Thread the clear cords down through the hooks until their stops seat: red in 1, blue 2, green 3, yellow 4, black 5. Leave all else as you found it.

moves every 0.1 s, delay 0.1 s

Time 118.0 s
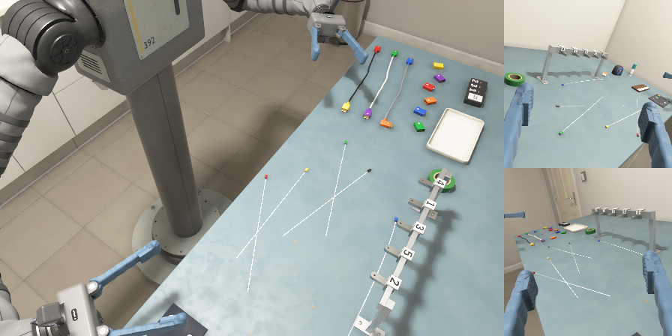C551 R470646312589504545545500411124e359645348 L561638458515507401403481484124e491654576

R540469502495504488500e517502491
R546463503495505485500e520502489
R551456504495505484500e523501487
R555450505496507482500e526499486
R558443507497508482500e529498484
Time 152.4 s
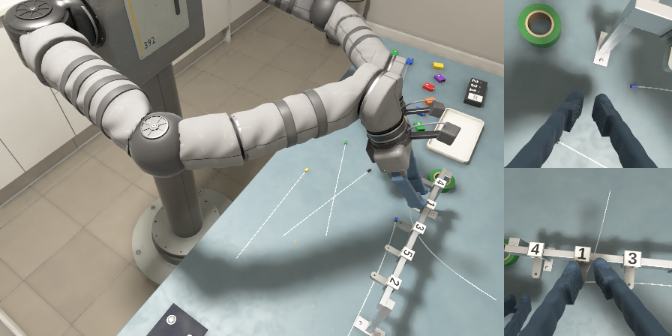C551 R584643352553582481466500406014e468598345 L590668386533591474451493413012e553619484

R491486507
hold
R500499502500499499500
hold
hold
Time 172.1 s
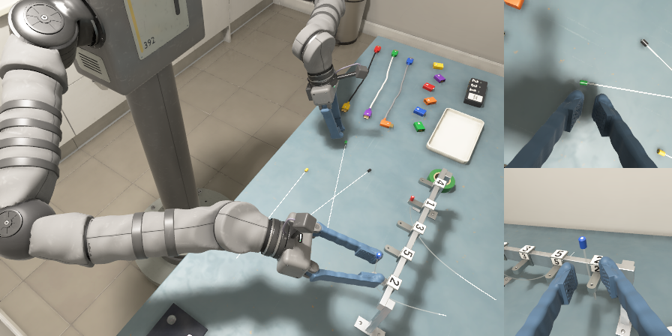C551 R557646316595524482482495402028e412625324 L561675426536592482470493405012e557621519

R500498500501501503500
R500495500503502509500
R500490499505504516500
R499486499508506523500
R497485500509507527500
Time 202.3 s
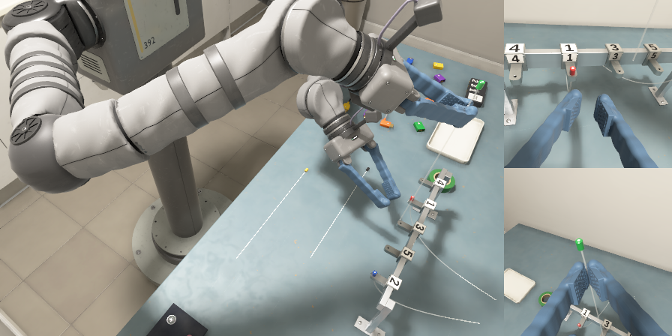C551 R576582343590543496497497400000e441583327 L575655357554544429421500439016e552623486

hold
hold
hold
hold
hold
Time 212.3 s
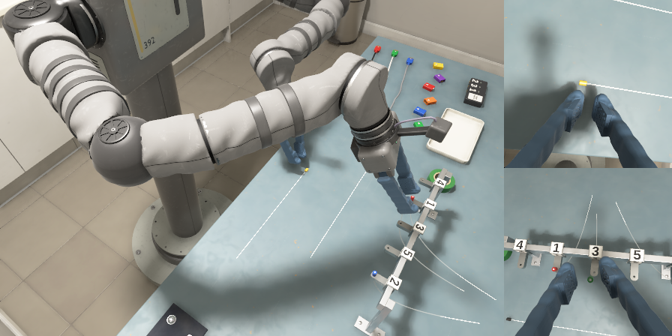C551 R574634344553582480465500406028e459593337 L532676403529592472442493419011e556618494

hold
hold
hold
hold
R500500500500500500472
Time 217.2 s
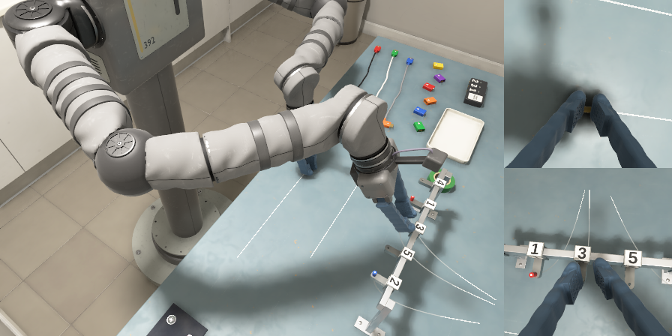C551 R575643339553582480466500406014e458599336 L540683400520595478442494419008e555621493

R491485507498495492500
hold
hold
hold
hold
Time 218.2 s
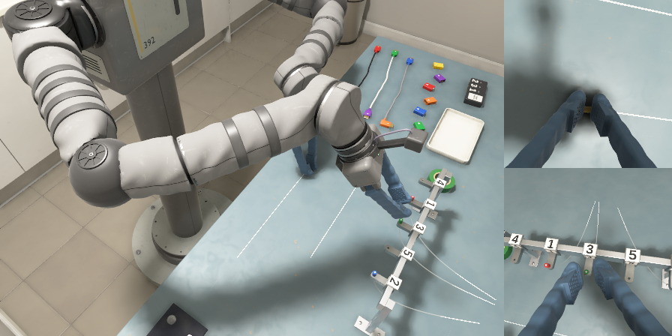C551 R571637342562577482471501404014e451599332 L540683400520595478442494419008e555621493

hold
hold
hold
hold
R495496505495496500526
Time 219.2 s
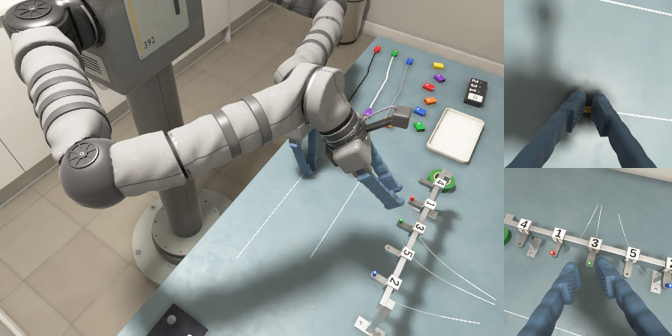C551 R567633346564573477483484403030e449597330 L540683400520595478442494419008e555621493

R482485520477477500500
R483486520478476499500 L499506499
R483485520478476499500 L499498499499500501500
R484485520477476498500 L498487499498500502500
R483485521476478498500 L498466498496500506500
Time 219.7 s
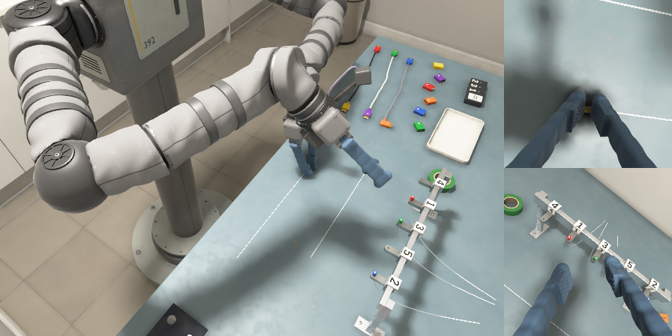C551 R559627355572565475513453413040e442595326 L540683400520595478442494419008e555621493

R482484522475479497500 L499446498494499510500
R480483523474481497500 L502433497493495511500
R479482524473484496500 L503428497493490510500
R477480526471487496500 L504426495494486508500
R476479527470490497500 L505427495495483507500e506456499
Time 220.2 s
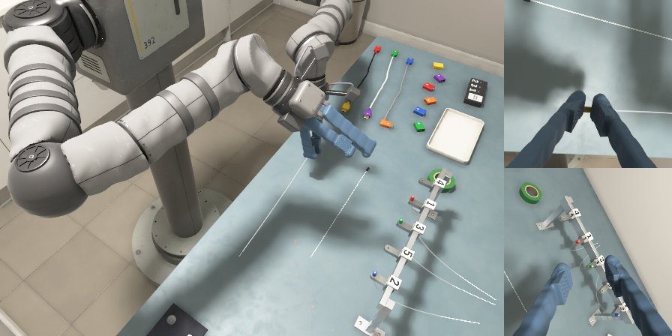C551 R552620364582553477532425442040e436593324 L540663399511595471447481417008e558611497

R475478528468492498500 L507427494495481506500
R475478528469494498500 L508428493496480505500
R477480525472494499500 L509429492496478504500
R481484521477495500500 L510433491497477504500
R487490513485496500500 L512442490498476503500
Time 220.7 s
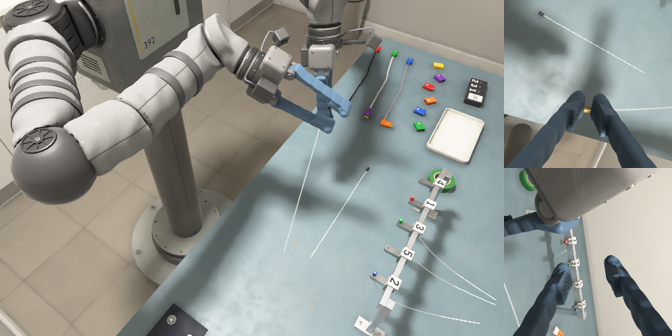C551 R542611375587537467534407483040e440587326 L543633397511594467472471408008e560591496

L514452489499476502500
R498498502 L513465490499479501500
L510475492499483500500
L506485495
L503493498500495499500
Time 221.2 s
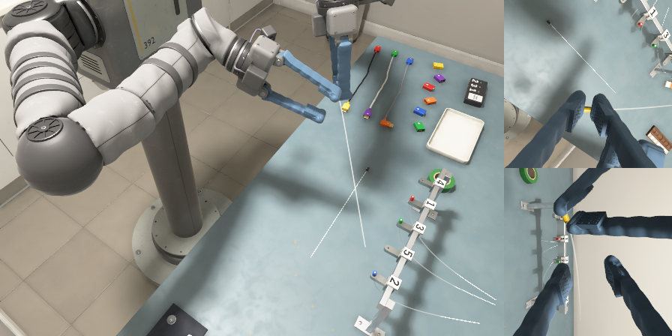C551 R538609379588533466534406497040e442584327 L547614393518593470503468405008e557574491

L501498499
hold
hold
hold
hold
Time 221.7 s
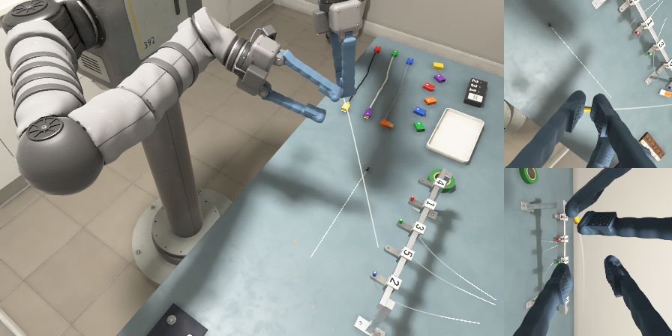C551 R538609379588533466534406497040e442584327 L548612392520593470507468405008e556571490

hold
hold
hold
hold
hold
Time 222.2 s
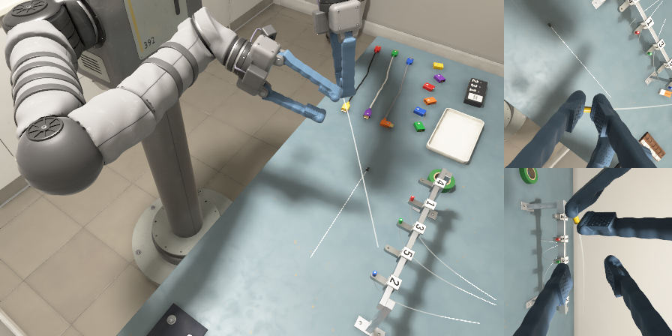C551 R538609379588533466534406497040e442584327 L548612392520593470507468405008e556572490

hold
hold
hold
hold
hold
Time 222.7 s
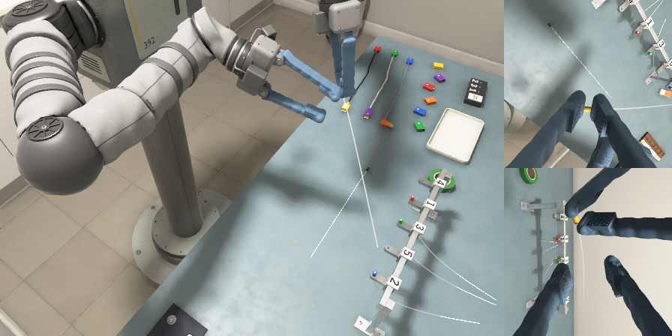C551 R538609379588533466534406497040e442584327 L548613392520593470507468405008e556572490

hold
hold
hold
hold
hold
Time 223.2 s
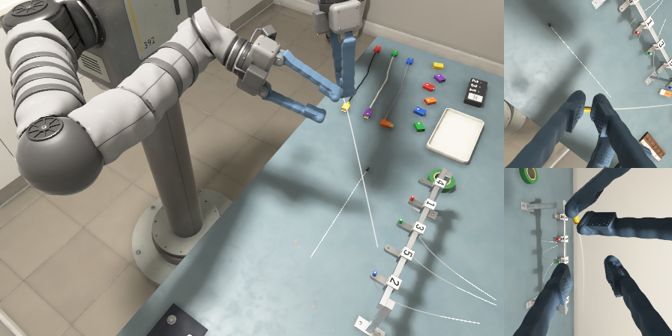C551 R538609379588533466534406497040e442584327 L548613392520593470507468405008e556572490

hold
R514508502505500501500
R527515503509499502500
R532517504
R526513503505499501500
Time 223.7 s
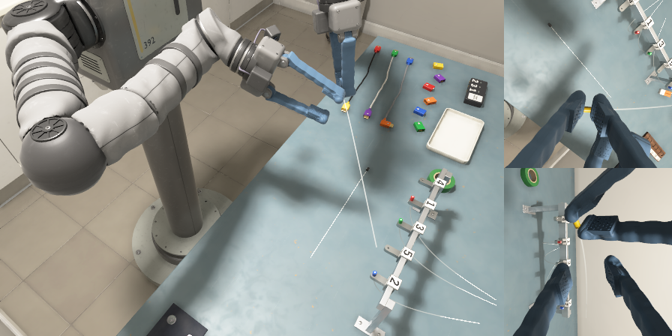C551 R542611379588535467535407493040e444585328 L548612392520593470507468405008e556572490

R515507502
hold
hold
hold
hold
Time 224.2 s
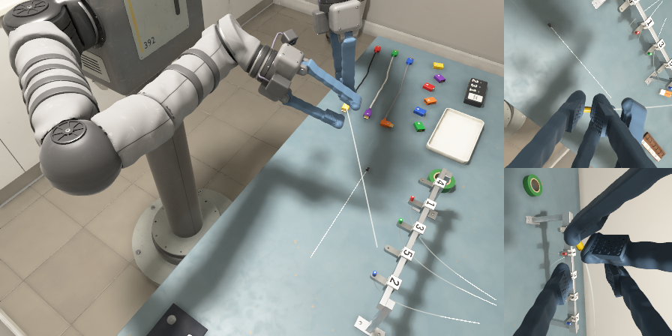C551 R549614380588537470536407489040e447588329 L548612392520593470507468405008e556571490

hold
hold
R500500500500500500460
hold
hold
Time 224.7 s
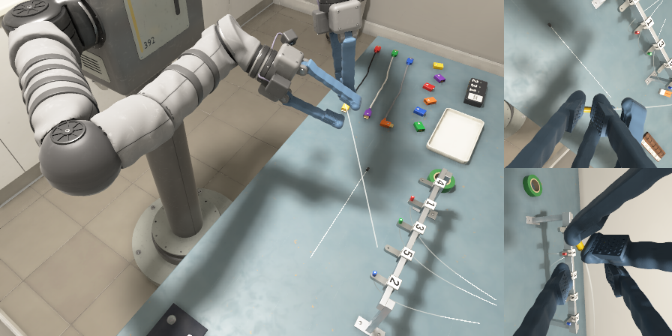C551 R549614380588537470536407489040e447588329 L548613392520593470507468405008e556572490

hold
hold
hold
hold
hold
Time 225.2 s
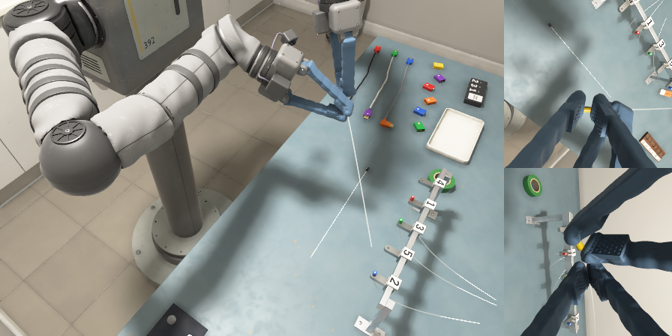C551 R549614380588537470536407489000e447588329 L548613392520593470507468405008e556572490

hold
hold
hold
hold
L500500500500500500508
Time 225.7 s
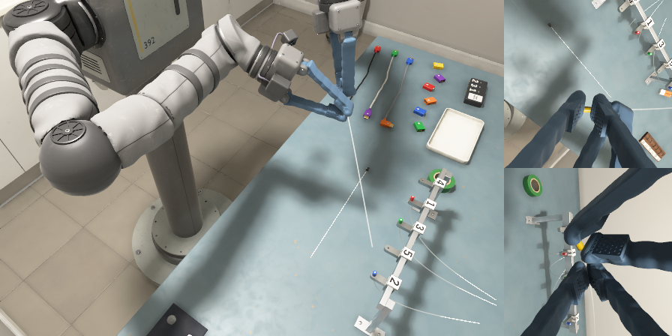C551 R549614380588537470536407489000e447588329 L548612392520593470507468405008e556572490

hold
hold
hold
hold
hold
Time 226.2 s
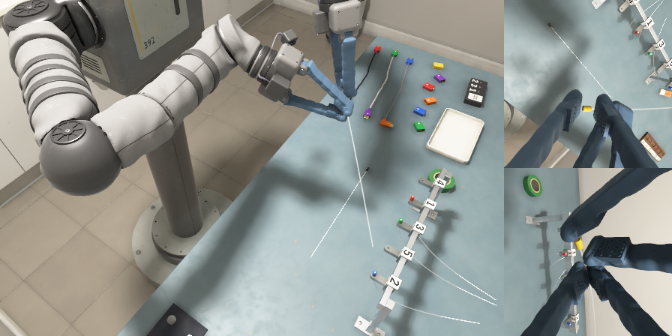C551 R549614380588537470536407489000e447588329 L548612392520593470507468405016e556572490

L499496501
L498489504
R504494499504501499500 L501484515500502497500
R511482498510503498500 L508482531499506492500
R520469496517504497500 L519492538498511486500
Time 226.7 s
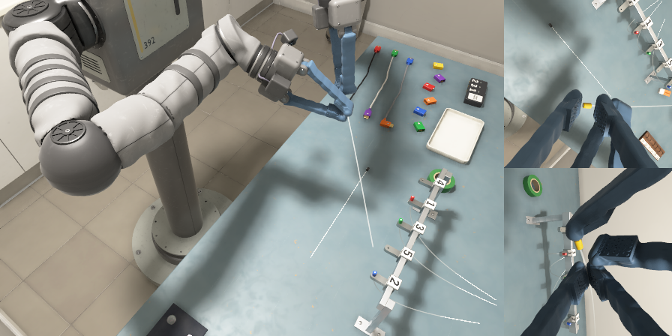C551 R549614380588537470536407489000e447588329 L548610393521593470506468405016e556570491

R527458494523504497500 L532509534498515481500
R531454493526501497500 L541527520498517478500
R533453492528498497500 L547539506498518477500
R533456493529496498500 L548544497498518476500
R534459493530496498500 L547547491498518477500
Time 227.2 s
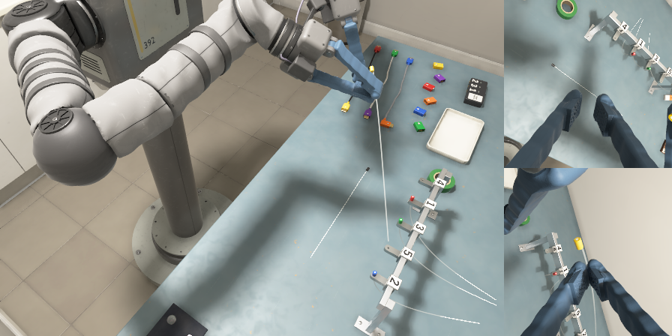C551 R559599377588542479532414460000e447582329 L560614404536585462479467408016e560580506

R533463493530497499500 L546548487497517477500
R533468493530499499500 L545549485497517477500
R533473493529502500500 L544549482497517476500
R532479493528505500500 L543549480497518476500
R532485493528509500500 L539549476496518476500
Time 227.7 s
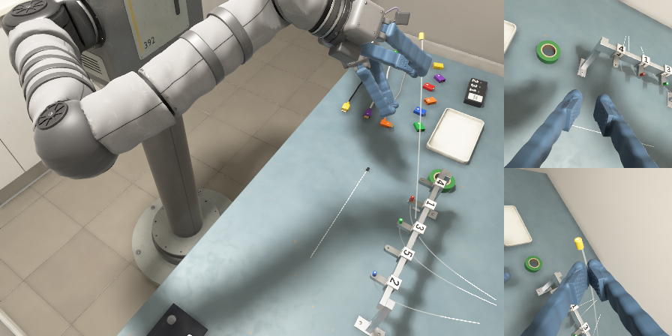C551 R573584375589546500532438429000e449580331 L579633399550570449448476418016e561604514

R530490492526513500500 L533548470496519475500
R529494492526515499500 L525543466496518476500
R528498492524517499500 L515536465497517478500
R527502492524517498500 L508525472497513484500
R527505492524518498500 L503514483
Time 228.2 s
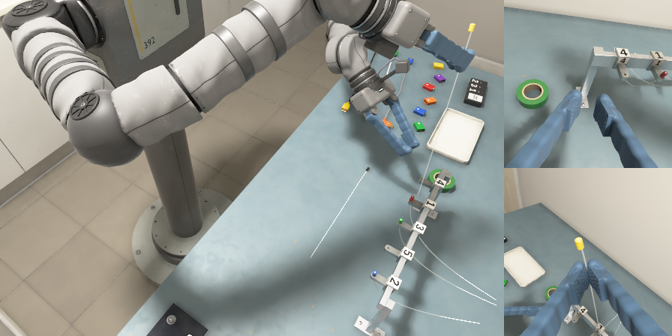C551 R585580371589545502518469406000e457581336 L592652387555550433425495434016e557620515

R525506493522516497500
R521506495518512498500
R515504496512508498500
L500500499
R503501499503502499500
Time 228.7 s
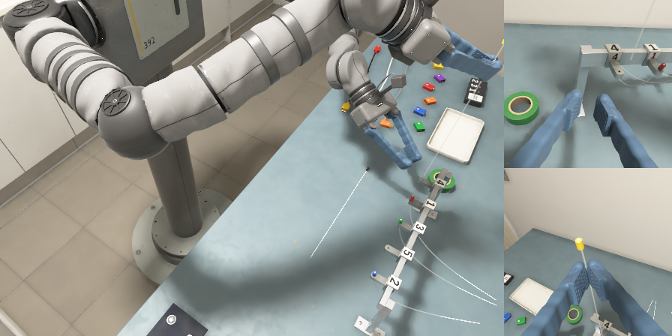C551 R595582369590543497498498400000e464583341 L593655383554544428420500440016e556623513

hold
hold
hold
hold
hold
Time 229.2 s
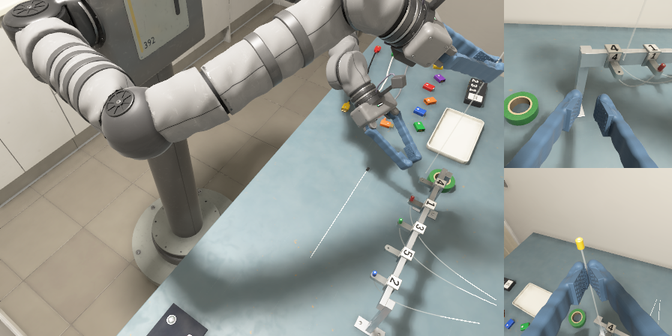C551 R596582368590543497496501400000e464584342 L593655383554544428420500440016e556623513

hold
hold
hold
hold
hold
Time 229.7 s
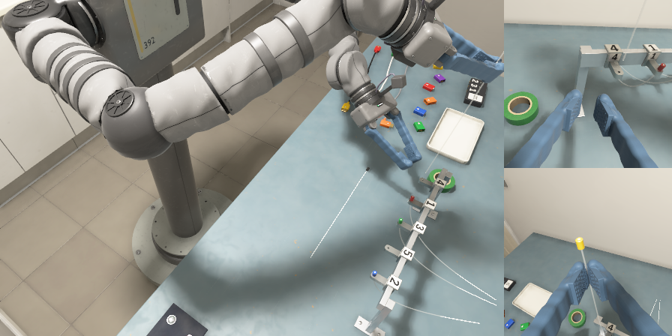C551 R596582368590543497496500400000e464584342 L593655383554544428420500440016e556623513

hold
hold
hold
hold
hold
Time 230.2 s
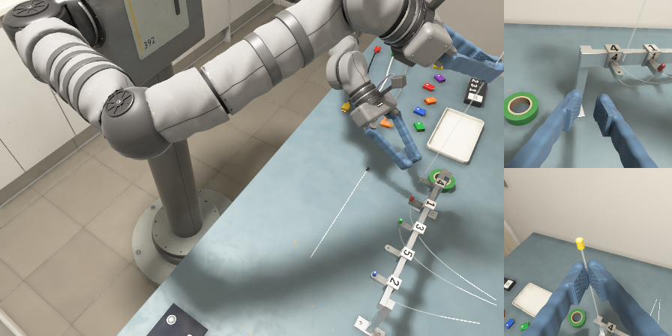C551 R596582368590543497496500400000e464584342 L593655383554544428420500440016e556623513

hold
hold
hold
R500503499
R500507498
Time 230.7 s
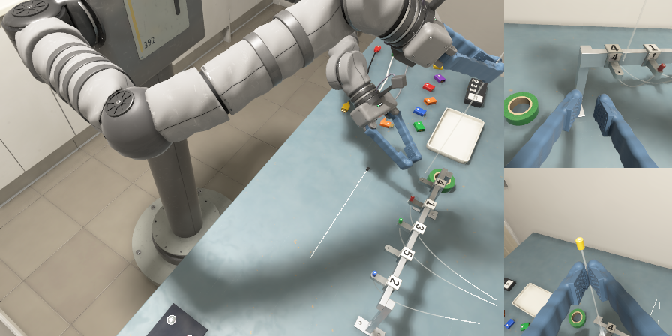C551 R596582368590543497496500400000e464584342 L593655383554544428420500440016e556623513

R500509497
R500508497
R500506498
R500506499
R500506499
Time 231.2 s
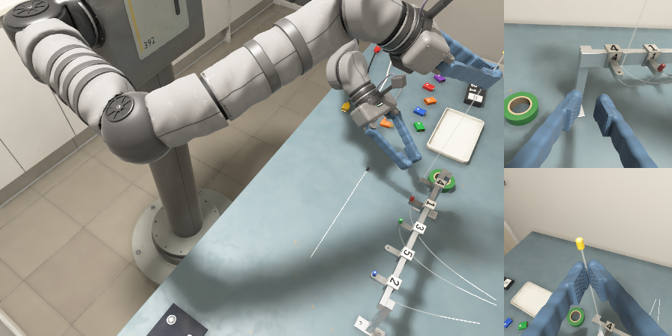C551 R596585368590543497496500400000e464586341 L593655383554544428420500440016e556623513

R500507499
R500508500
R500510500
R500511500
R500510500
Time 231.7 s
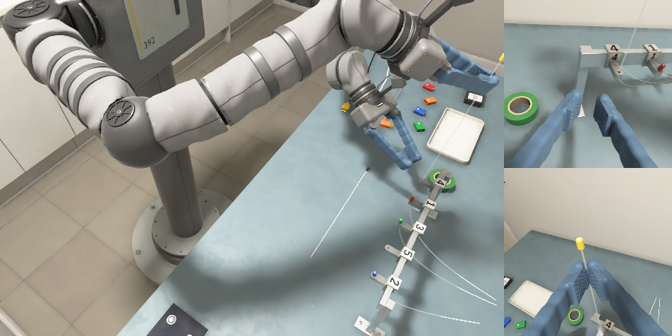C551 R596588368590543497496500400000e463587341 L593655383554544428420500440016e556623513

R500507500
hold
hold
hold
hold
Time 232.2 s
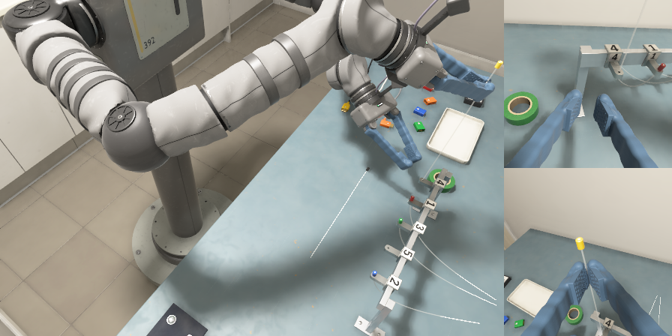C551 R596591367590543497496500400000e463589340 L593655383554544428420500440016e556623513

hold
hold
R497518503499500499500 L495504505503498503496
R494536506498500498500 L490508511507496508500
R490549510496500496500 L484512517510494513500
